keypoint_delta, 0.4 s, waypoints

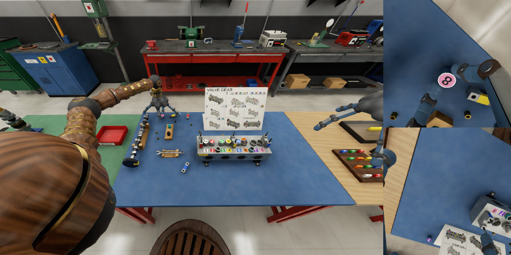R 640 392 339, 0 100 0, -94 0 35, 195, tips 0 -110 179, 146 0 157, 0 109 179, -146 0 157. L -235 666 779, 0 100 0, 7 0 100, 27, tips 0 23 179, 146 0 157, -1 -23 179, -143 0 160. Base. Head 20 46. Camera 694, 0 72 69, 100 0 0

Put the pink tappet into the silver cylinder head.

R500500500500500500500500500t500500500i500500500r500500500 L503477500500501484502500516t500494496i492500506m501508495r508500506 B500500500
